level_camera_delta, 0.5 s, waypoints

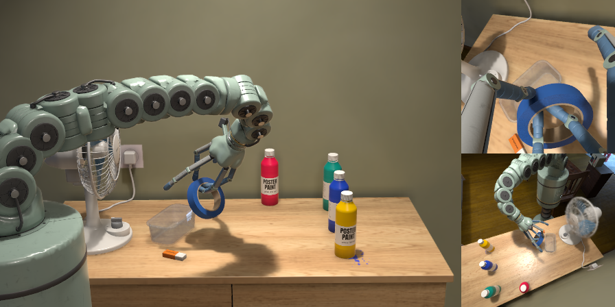R -100 668 1705, -51 74 44, 62 67 -41, 17, tips 0 -15 191, 103 -33 189, 9 12 191, -9 12 190, -103 -33 189. Camera 1654, -1 32 95, 100 2 0

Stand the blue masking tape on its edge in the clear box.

R424488517535508553485t500517493i501500500m496487495r504489496l500500500
